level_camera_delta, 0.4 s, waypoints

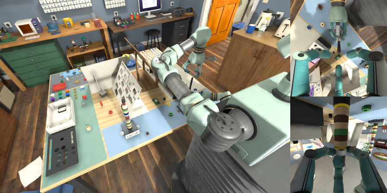R 282 710 722, -92 18 34, -38 -48 -79, 26, tips 0 -16 139, 20 17 151, 18 -11 95. L 278 517 719, 0 100 0, 18 0 -98, 42, tips 0 30 132, 25 -14 132, -25 -14 132. Base. Camera 857, -4 70 71, 100 5 0

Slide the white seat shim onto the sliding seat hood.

R498504496499499500485t500514491i488486495m500500500 L500494500500500500501t500501500i500500500m500500500 B500500500
